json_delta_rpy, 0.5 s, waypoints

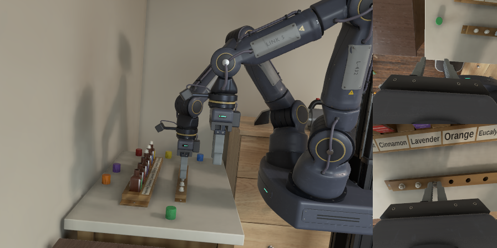R 440 21 37, 0 0 -100, -1 -100 0, 11. L 362 280 172, 0 0 -100, -1 -100 0, 46. Base. Camera 434 1077 383, 1 -99 -17, -100 -2 8

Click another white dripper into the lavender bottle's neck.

{"right": {"position": {"x": 46.7, "y": 3.3, "z": 85.0}, "rotation": {"roll": 0.1, "pitch": 0.1, "yaw": 0.2}, "grip": 0.00}, "left": {"position": {"x": -0.3, "y": -0.7, "z": 0.3}, "rotation": {"roll": 0.0, "pitch": -0.1, "yaw": 0.5}}, "base": {"forward": 0.4, "left": -0.3, "turn_left": 0.0}}
